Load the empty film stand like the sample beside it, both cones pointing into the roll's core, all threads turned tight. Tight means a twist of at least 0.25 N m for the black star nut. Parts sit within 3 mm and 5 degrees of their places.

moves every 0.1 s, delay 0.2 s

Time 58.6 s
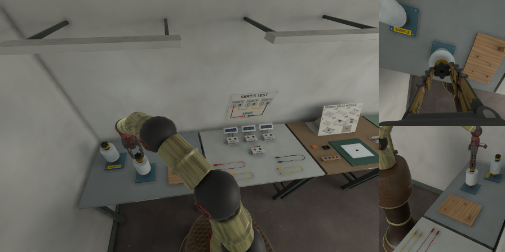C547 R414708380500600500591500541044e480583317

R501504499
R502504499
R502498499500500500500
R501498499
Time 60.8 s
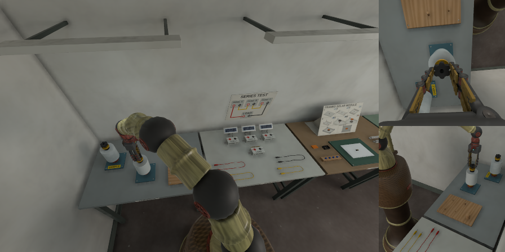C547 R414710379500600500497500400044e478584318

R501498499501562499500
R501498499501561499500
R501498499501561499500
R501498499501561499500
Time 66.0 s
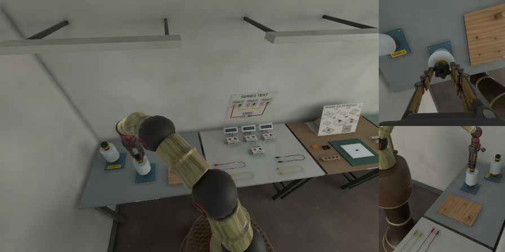C547 R414710380500600500599500484048e478583318

R502498499500560500500
R502498499501560501500
R502498499501560500500
R502498499501560500500
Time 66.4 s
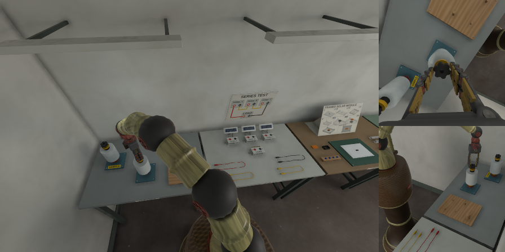C547 R414710380500600500553500415047e479583318

R502498499501561500500
R502498499501561500500
R502498499501560499500
R502498499501560499500
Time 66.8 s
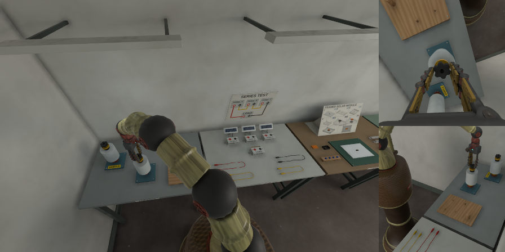C547 R414710379500600499458499409046e479583318

R502498499501560499500
R502498499501560499500
R502498499501560499500
R502498499501560498500
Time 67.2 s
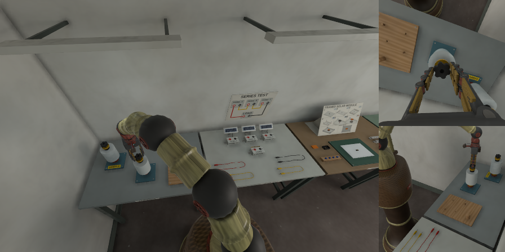C547 R414710380499600499407499463046e479583318

R502498499500560498500
R502498499500560499500
R502498499499560499500
R502498499499560499500
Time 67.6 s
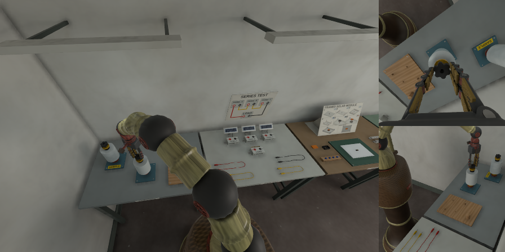C547 R415710380499600501418499557046e479582318

R502498499499560499500
R502498499499560500500
R502498499499558500513
R502498499499549500500
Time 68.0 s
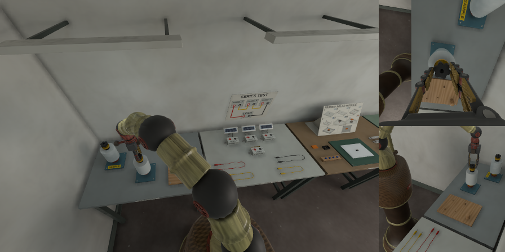C547 R415710380500600501491499600046e479583318

R502498499499538500500
R502498499499521500500
hold
R501498499500501500500
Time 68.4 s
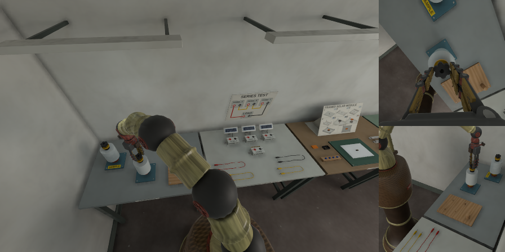C547 R415710380500600501543500590047e479583318

hold
hold
hold
hold
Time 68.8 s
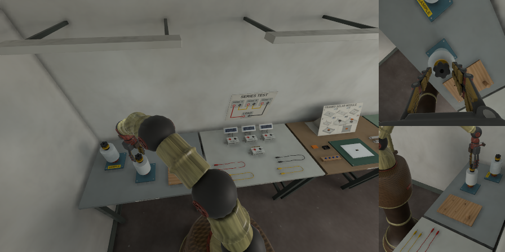C547 R414710379500600500545500589060e478583318

hold
R502498499500485500500
R502498499499468500500
R502498499499453500500
R502498500500445501500
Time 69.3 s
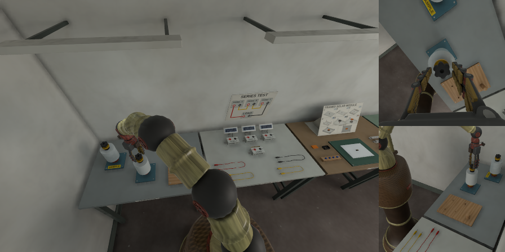C547 R414710379500600500532500595060e478583318

R501498499500440501500
R501498499500439500500
R501498499500438500500
R502498499499438500500
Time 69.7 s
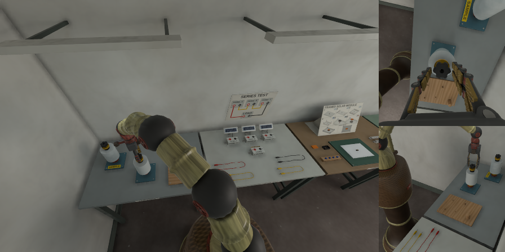C547 R414710379500600500445500583060e478583318

R502498499499439500500
R502498500500439500500
R501498500500439501500
R501498499500439500500
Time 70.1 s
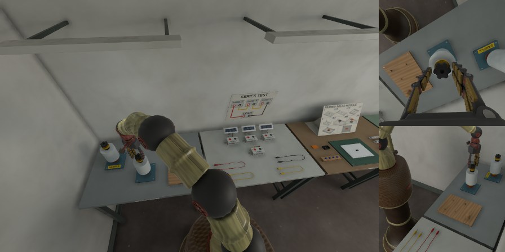C547 R414711379500600500402500520060e478583318

R502498499500439500500
R502498499499438500500
R502498500499438500500
R501498500500439500500
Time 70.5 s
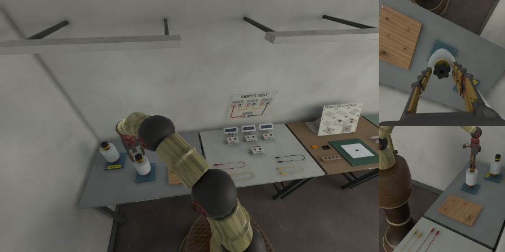C547 R414711379500600500423500436060e478583318

R501498499500439501500
R501497498500439501500
R502497499500439500500
R501498499500438500500
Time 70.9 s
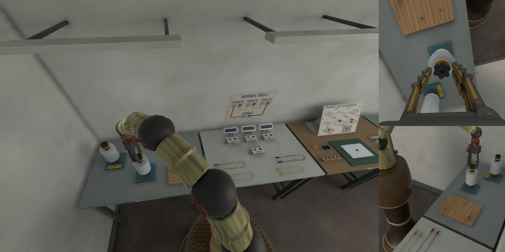C547 R414711379500600500502500400060e478583318

R501499499499438500500
R501498500499439500500
R502498500500439501500
R502498499500440501494
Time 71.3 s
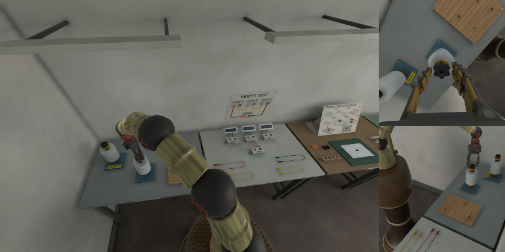C547 R414711380500600500579500439060e478583319

R502498498500449500500
R501497499500463500477
R501498499500492500500
R502498500500521500500
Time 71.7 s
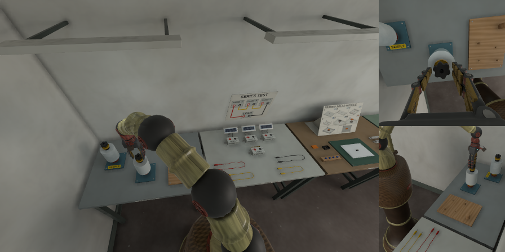C547 R414710379500600500598500518059e478583318

R502498499500544500500
R502498499501556500500
R502498499501561500500
R502498499501561500500
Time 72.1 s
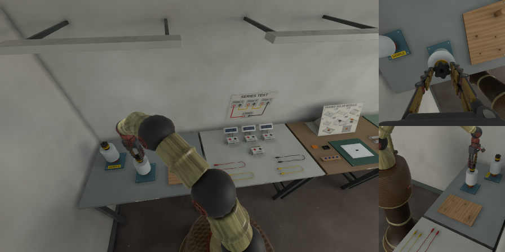C547 R414711380500600500597500478047e478583319

R502498499501562500500
R502498499501562500500
R502498499501561500500
R502498499501561500500
